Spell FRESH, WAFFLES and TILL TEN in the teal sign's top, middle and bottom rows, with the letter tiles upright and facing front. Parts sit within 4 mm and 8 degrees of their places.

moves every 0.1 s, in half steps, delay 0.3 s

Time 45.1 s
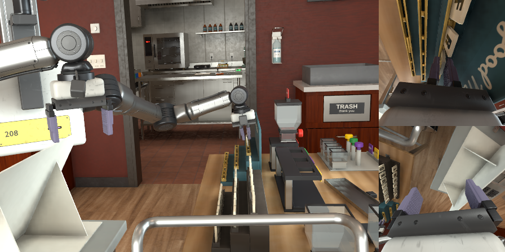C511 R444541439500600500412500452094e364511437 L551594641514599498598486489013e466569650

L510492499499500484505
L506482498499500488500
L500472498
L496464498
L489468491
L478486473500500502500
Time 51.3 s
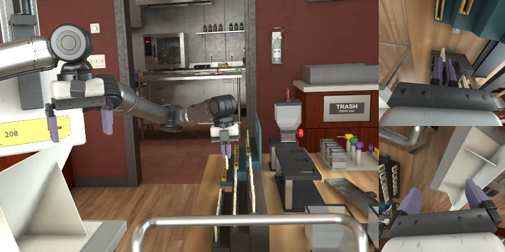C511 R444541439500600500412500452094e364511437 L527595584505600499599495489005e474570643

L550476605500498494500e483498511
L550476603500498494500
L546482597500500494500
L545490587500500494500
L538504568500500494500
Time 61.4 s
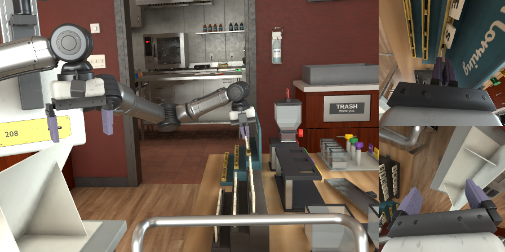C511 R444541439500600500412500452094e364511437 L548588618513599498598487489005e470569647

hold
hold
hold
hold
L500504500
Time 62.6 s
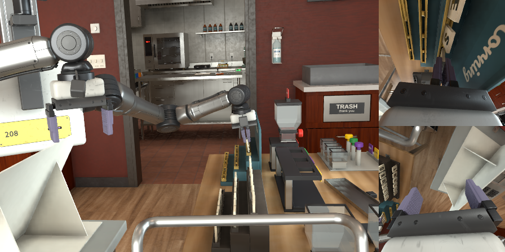C511 R444541439500600500412500452094e364511437 L549591618514599498598486489005e469570647

L500508500
hold
hold
L500502500500500500510
L500502500500500500508
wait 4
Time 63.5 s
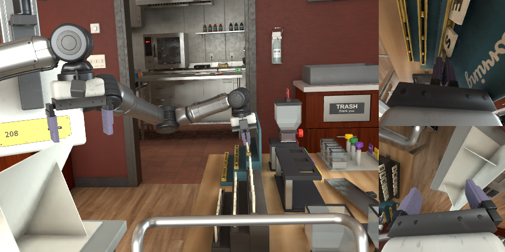C511 R444541439500600500412500452094e364511437 L549593618514599498598486489005e469571647

L502498498500500496500
L508496498499500488500
L510492499497500484505
L506484500499500490500
L500472500500500496500
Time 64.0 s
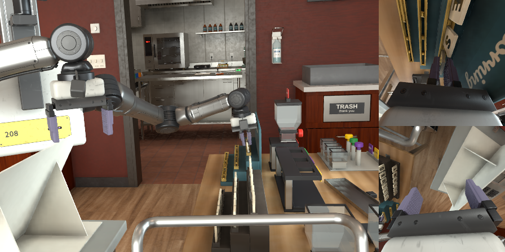C511 R444541439500600500412500452094e364511437 L549593618516599498598484489013e468572647

L496464498
L489468489
L480484473500500502500
L473500450500500504500
L469510424500500504500
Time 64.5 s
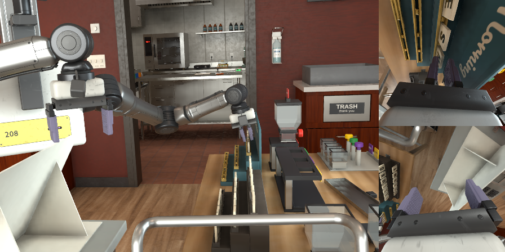C511 R444541439500600500412500452094e364511437 L550588617523597497597477489018e468571647

L466512404500500504500
L465514392502500506500
L465516388502500508500e540492476
L465516386500500508500
L465516388500500506500
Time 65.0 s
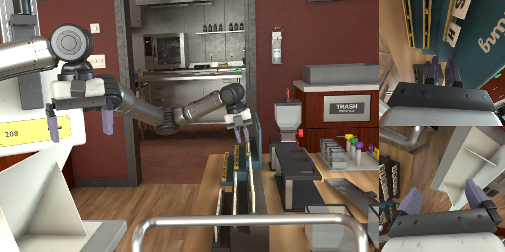C511 R444541439500600500412500452094e364511437 L543588603520598498597480489018e470573645

L465514388500500506500
L465514386500500506500
L465514386500500506500
L465516386500502506500
L465516386500502508500e574442442
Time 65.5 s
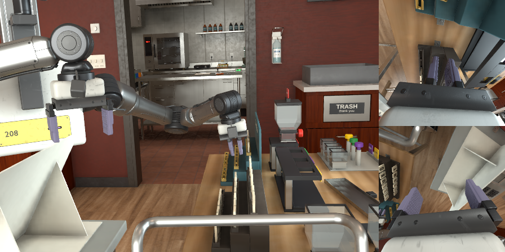C511 R444541439500600500412500452094e364511437 L534592574515599499598485489018e481570638

L467514392e576418439
L474510408500500506500e566414444
L479508425e555406445
L480508435498500504500e554372435
L480508435500498504500e549334413
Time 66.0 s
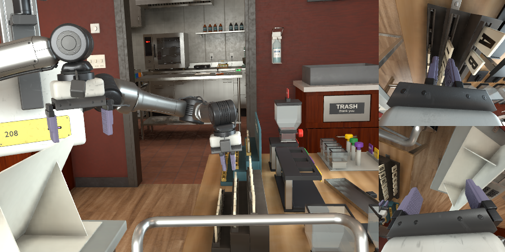C511 R444541439500600500412500452094e364511437 L524596542509600500599491489018e503553621

L480508429500498504500e539340388
L479508423500500504500e526378377
L473512410498502506500e516412369
L468514398500500506500e509436356
L467518392500500506500e503462360
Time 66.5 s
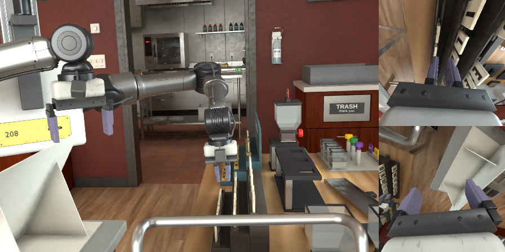C511 R444541439500600500412500452094e364511437 L519598527507600500599493489018e513523603

L470522394500500506500e494480367
L481526415498500506500e491492391
L494526438
L504522466
L509516487
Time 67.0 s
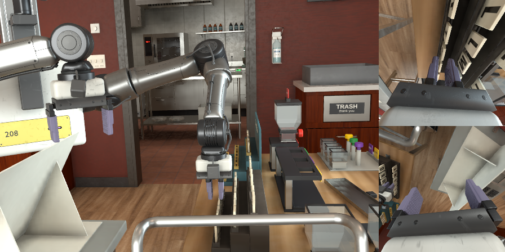C511 R444541439500600500412500452094e364511437 L511603502502600501599498489018e514508568

L508508496
L506504498
hold
hold
hold
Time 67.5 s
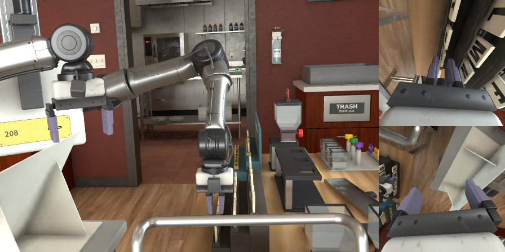C511 R444541439500600500412500452094e364511437 L512608493500600500599500489018e513510556

L502516500
L502532498e497508480
L500532498e494504472
L500520498e493498476
L500510500
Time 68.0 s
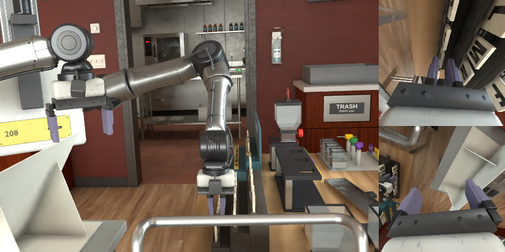C511 R444541439500600500412500452094e364511437 L512611493500600500599500489018e513511554

hold
hold
L500500500502500500482
hold
hold
hold
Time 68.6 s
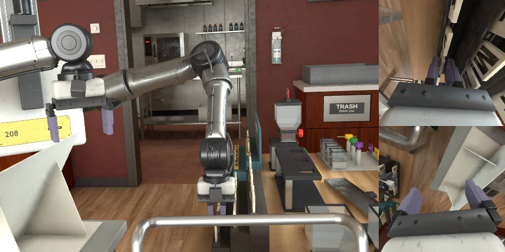C511 R444541439500600500412500452094e364511437 L512614492500600499599500489018e513511551

L500500502
hold
L500498500
L500486500
L500470500
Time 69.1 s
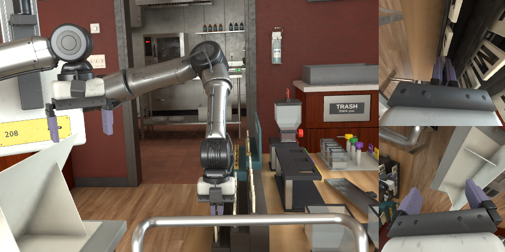C511 R444541439500600500412500452094e364511437 L512614492500600500599500489005e512511551

L496452500
L490444503
L479448513
L472460528
L479476553
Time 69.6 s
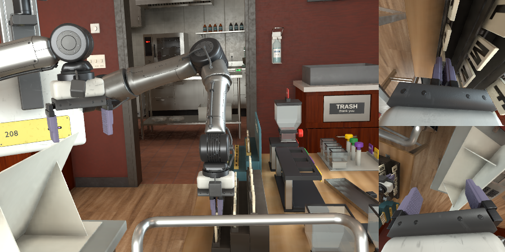C511 R444541439500600500412500452094e364511437 L512606492500600500599500489005e512506555

L491490576
L508498599500500502500
L519498609
L522498606
L518496595e493534622
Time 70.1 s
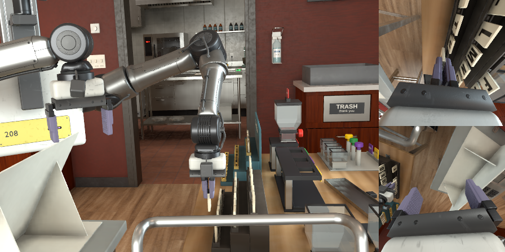C511 R444541439500600500412500452094e364511437 L507599505500600500599500489005e513502572

L517498587e484520601
L517498583e477500583
L519498581e472474562
L521496587e465444544
L524496604e458424535
